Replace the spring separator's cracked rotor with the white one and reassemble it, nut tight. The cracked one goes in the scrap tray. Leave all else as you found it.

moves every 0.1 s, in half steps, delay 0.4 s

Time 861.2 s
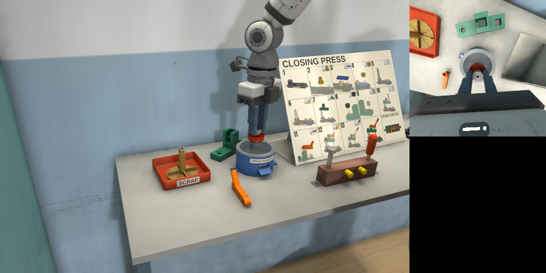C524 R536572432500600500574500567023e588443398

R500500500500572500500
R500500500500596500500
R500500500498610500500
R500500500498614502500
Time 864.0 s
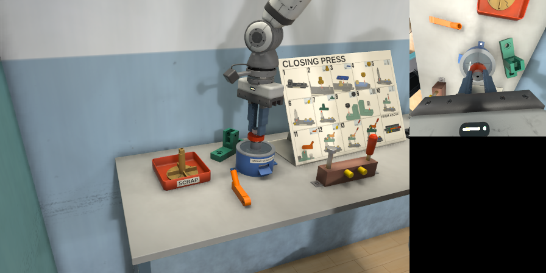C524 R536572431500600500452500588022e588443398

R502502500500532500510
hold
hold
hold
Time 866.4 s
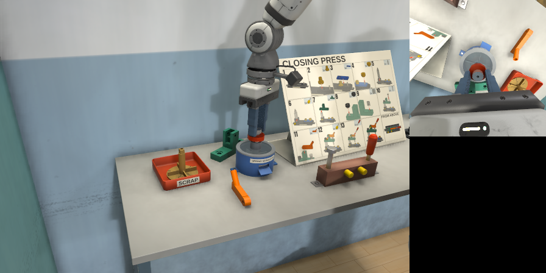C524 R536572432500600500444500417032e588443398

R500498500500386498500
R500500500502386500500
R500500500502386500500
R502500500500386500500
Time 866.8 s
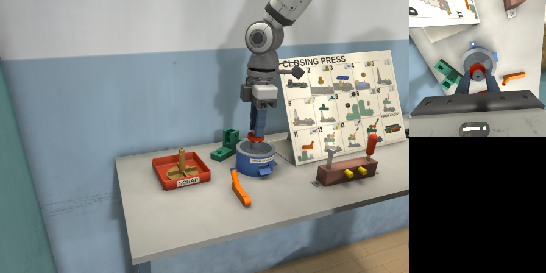C524 R536572432500600500523500403032e588443398

R500500500500386500500
R500500500500386500500
R500498500502384500500
R500500500502384500500
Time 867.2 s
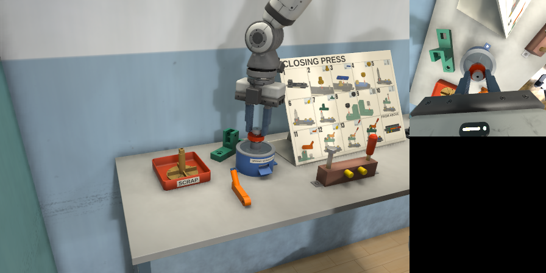C524 R536572432500600500587500451032e588443398

R500500500500404500500
R500500500500438500500
R500500500500470500500
R500500498500488500500
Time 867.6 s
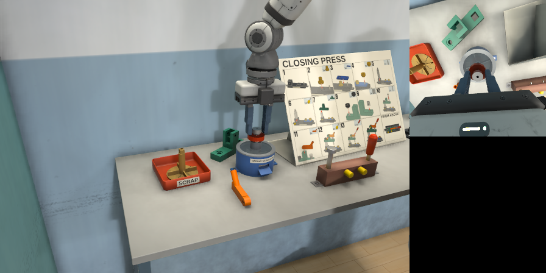C524 R536572432500600500595500532032e588443398

hold
hold
R502498500500502500468
hold
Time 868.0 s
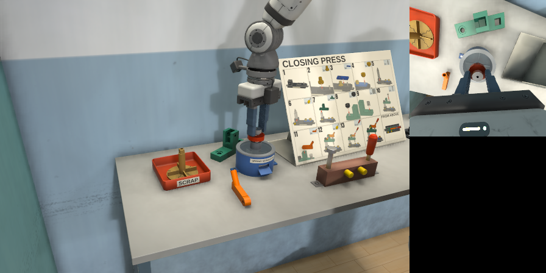C524 R536572432500600500575500567032e588443398

hold
hold
hold
hold
R500500502500504500500
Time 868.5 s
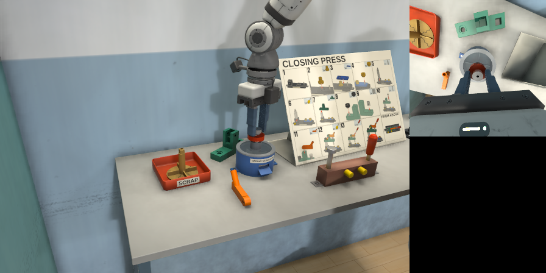C524 R536572432500600500575500567029e588443398

R500500502500528500500
R500500502500558500500
R500500502500586500500
R500500502500606500500
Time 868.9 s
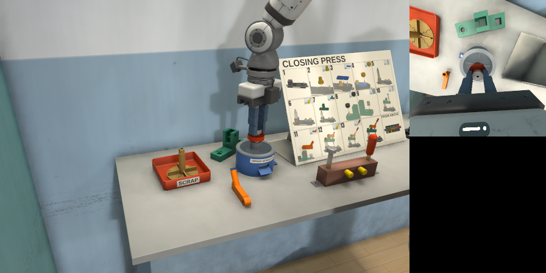C524 R536572431500600500575500566022e588443398

R500500502500614500500
R500500502500616500500
R500500502500616502500
R500500502500616502500
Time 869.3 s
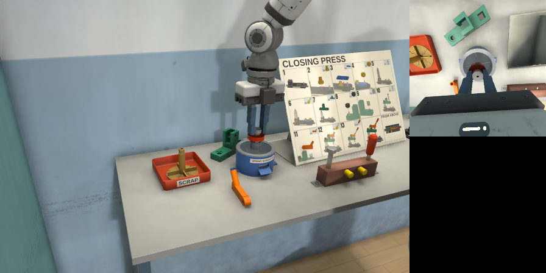C524 R536572431500600500597500526022e588443398

R500500502500616502500
R500500502500616502500
R500500502500616502500
R500500502500616502500
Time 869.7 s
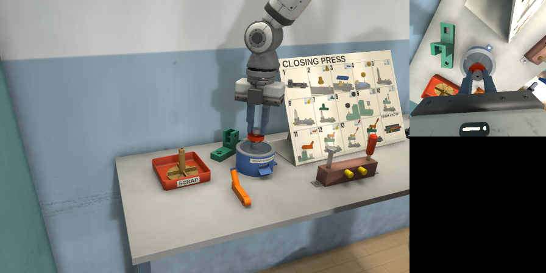C524 R536572431500600500584500446022e588443398

R500500500500616502500
R500500500500616502500
R500500500500616502500
R500500500500614502500
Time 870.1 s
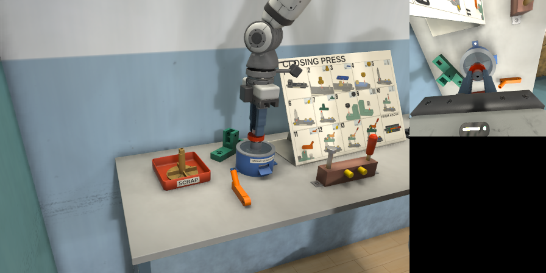C524 R536572432501600500517500401022e588443398

R500502500500614502500
R500502500500612502500
R500502500500596502500
R500500500500580502500
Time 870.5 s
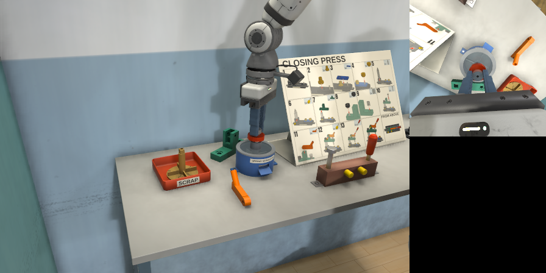C524 R536572432500600500438500422022e588443398

R500500500500570502500
R500500500500568502500
R500500500500568502500
R500500500500568502500
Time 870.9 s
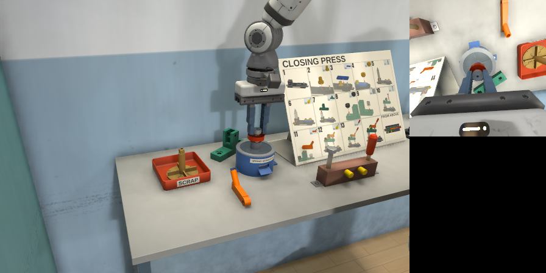C524 R536572432501600500401501484022e587443398

R500500500500568502500
R500500500500568502500
R500500500500568502500
R500500500500568502500
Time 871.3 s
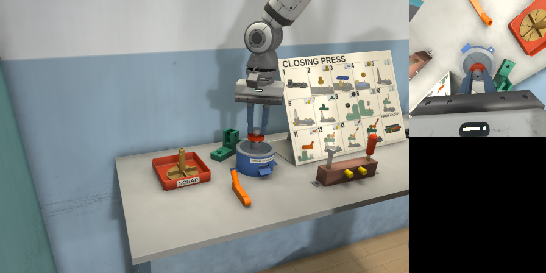C524 R536572432501600500406501534022e588443398

R500500500500568502500
R500500500500568502500
R500500500500570502500
R500500500500570502500
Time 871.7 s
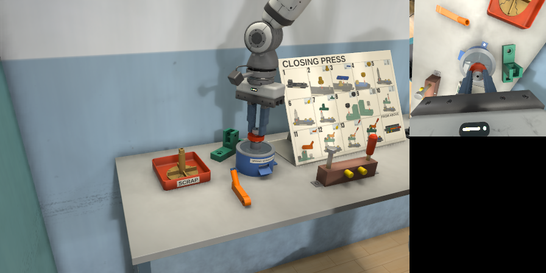C524 R536572432501600500433501574022e587443398

R500500500500568502500
R500500500500564502500
R500500500500480498500
R500500500500454498500
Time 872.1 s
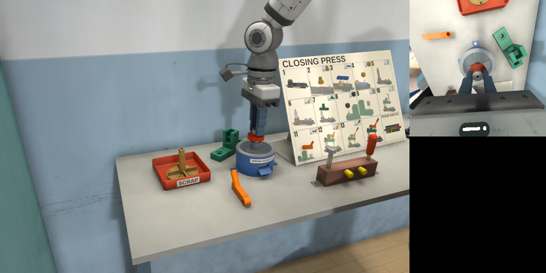C524 R537572432500600500477500597022e588443398

hold
hold
hold
R500500500500522500500
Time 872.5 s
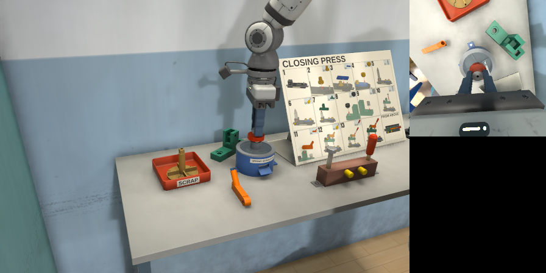C524 R537572432500600500487500599023e588443398

R500500500500542500500
R500500500500534500500
R500500500500514500500
hold
hold
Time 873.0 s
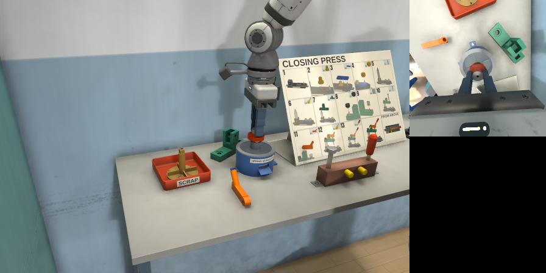C524 R537572432500600500491500600023e588443398

R500500500500514500500
R500500500500524500500
R500500500500520500500
hold
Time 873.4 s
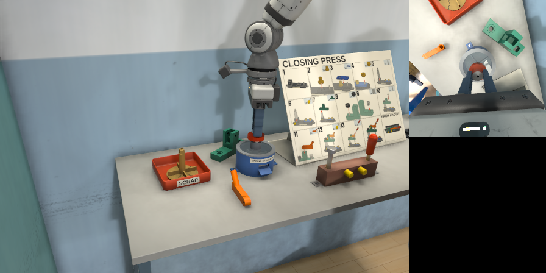C524 R537572432500600500506500600023e588443398

hold
R500500500500502500515
hold
hold
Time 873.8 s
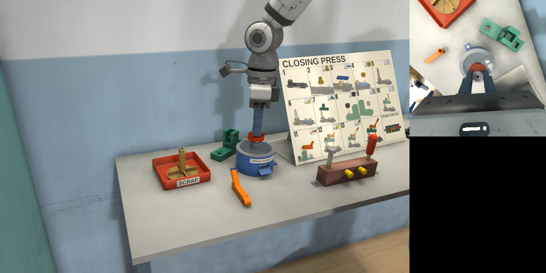C524 R536572432500600500517500599023e588443398

hold
hold
hold
R500496500
R500484500
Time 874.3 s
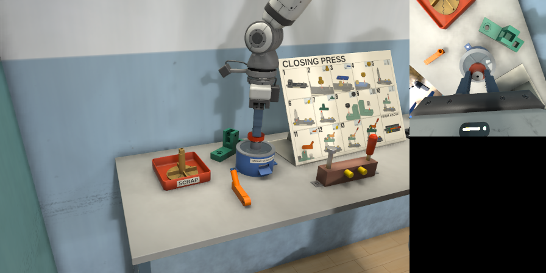C524 R536572432500600500518500598033e588443398

R502468500
R504450497499496506500
R503440495498490512500
R507440491499482518500
R508450489497478525532
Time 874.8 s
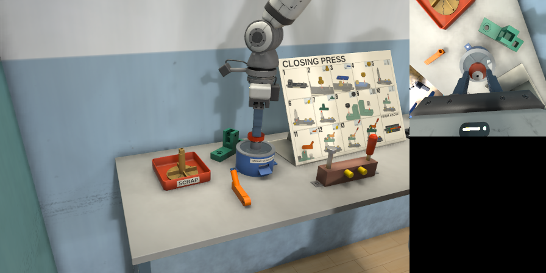C524 R536571432500600500518500598038e588443398

R510460488496476527500
R510466488498474529500
R510470488498474529500
R512470486498474529500
